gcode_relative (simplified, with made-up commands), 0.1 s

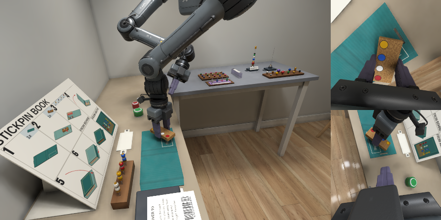R 319 71 147, 68 20 -71, 68 -54 50, 0. L 448 165 39, 0 0 -100, -98 -19 0, 43. Base. Camera 748 651 453, -49 -73 -48, -80 59 -8

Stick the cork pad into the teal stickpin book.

T2 G91 G1 X-2.6 Y1.9 Z-0.2 A0.0 B0.0 C-9.3 S33.5
